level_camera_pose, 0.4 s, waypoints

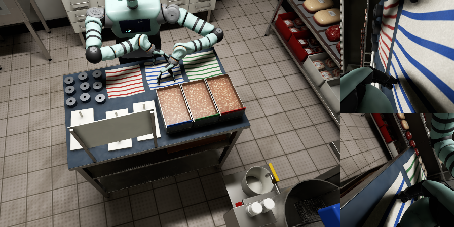R -56 1214 1076, 11 95 -29, 97 -3 25, 81, tips 12 -10 103, 18 86 105, 4 90 105. L -20 1215 930, 10 83 -54, 97 5 25, 81, tips 11 11 103, 18 -89 104, 3 -90 105. Base. Camera 2075, 0 87 50, 100 0 0
R486803519511595471597497525081t500500500i500500500m500500500 L495804482510583446597505525081t500500500i500500500m500500500 B500500500

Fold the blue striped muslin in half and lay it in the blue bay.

R486804519510595471597497525081t500500501i500505498m500499500 L495805482509584446596506525081t504498500m500501500
